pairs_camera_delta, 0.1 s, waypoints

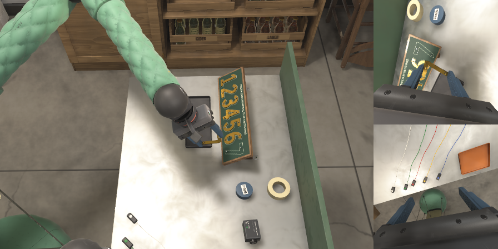R -175 356 843, 3 56 83, -8 83 -56, 110. L 67 40 1156, 51 48 71, -85 41 34, 59. Camera 1071, -3 -56 -83

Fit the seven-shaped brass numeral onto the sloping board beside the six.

R: position x=+0 y=+0 z=+0 rotation rx=+0.0 ry=+0.1 rz=+0.0 | L: position x=+55 y=+23 z=+0 rotation rx=+5.0 ry=+8.9 rz=+2.7 grip=-14
